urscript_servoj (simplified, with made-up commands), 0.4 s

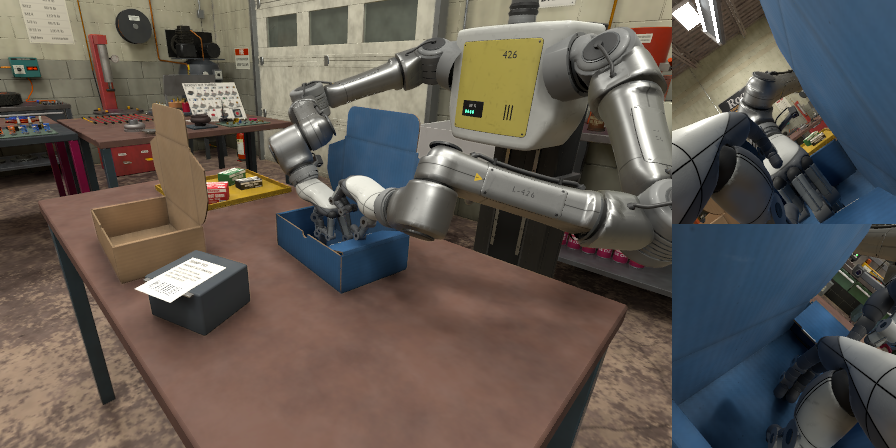R joints 63 39 -69 97 99 -58 -48, 577 -22 17, 0 1 -100, -30 95 1, 31, tips 15 27 132, 25 72 134, 7 77 134, -11 44 70. L joints 35 43 -34 103 117 -49 -60, 583 45 103, 3 -66 -75, -3 75 -66, 27, tips 15 -21 122, 17 -81 124, 7 -47 81, -11 -44 71. Torso joints 702. Base. Camera 988 640 383, -50 -78 -38, -84 54 1
right: servoj([1.0958, 0.6824, -1.2109, 1.6896, 1.7262, -1.0101, -0.8376])
right: rq_move(178)
right: set_thumb([0.015, 0.027, 0.132])
right: set_index([0.025, 0.072, 0.134])
right: set_middle([0.007, 0.077, 0.134])
right: set_ring([-0.011, 0.044, 0.070])
left: servoj([0.6186, 0.7457, -0.5958, 1.7908, 2.0411, -0.8553, -1.0429])
left: rq_move(189)
left: set_thumb([0.015, -0.021, 0.122])
left: set_index([0.017, -0.081, 0.124])
left: set_middle([0.007, -0.047, 0.081])
left: set_ring([-0.011, -0.044, 0.071])
set_torso([0.702])
set_base([0.000, 0.000, 0.0000])

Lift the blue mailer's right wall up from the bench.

right: servoj([1.0785, 0.6736, -1.2158, 1.6723, 1.7281, -1.0032, -0.8602])
right: rq_move(161)
right: set_thumb([0.014, 0.024, 0.134])
right: set_index([0.026, 0.078, 0.135])
right: set_middle([0.007, 0.078, 0.135])
left: servoj([0.6225, 0.8658, -0.4888, 1.8241, 2.1567, -0.9310, -1.0144])
left: rq_move(185)
left: set_thumb([0.015, -0.020, 0.122])
left: set_index([0.017, -0.080, 0.123])
left: set_middle([0.007, -0.047, 0.080])
set_torso([0.700])
